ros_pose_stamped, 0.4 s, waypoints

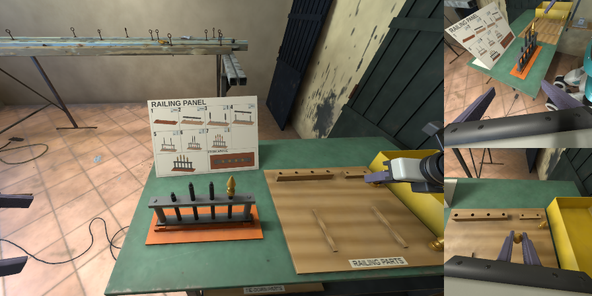R 497 -466 129, 57 -8 -82, -14 -99 0, 21. L 303 351 231, 42 -56 -71, -80 -61 0, 128. Base. Camera 156 -1 527, 78 -1 -63, -1 -100 0
right_pose: {position: {x: 0.4973, y: -0.4661, z: 0.1288}, orientation: {x: 0.952, y: -0.069, z: 0.299, w: 0.022}}
right_gripper: {position: 0.0213}
left_pose: {position: {x: 0.3026, y: 0.3510, z: 0.2311}, orientation: {x: 0.829, y: -0.411, z: 0.340, w: 0.169}}
left_gripper: {position: 0.1280}
base: {forward: 0.0000, left: 0.0000, turn_left: 0.000}

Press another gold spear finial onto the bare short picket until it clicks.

right_pose: {position: {x: 0.4929, y: -0.3212, z: 0.1648}, orientation: {x: 0.952, y: 0.067, z: 0.298, w: -0.021}}
right_gripper: {position: 0.0000}
left_pose: {position: {x: 0.3029, y: 0.3511, z: 0.2309}, orientation: {x: 0.829, y: -0.411, z: 0.340, w: 0.169}}
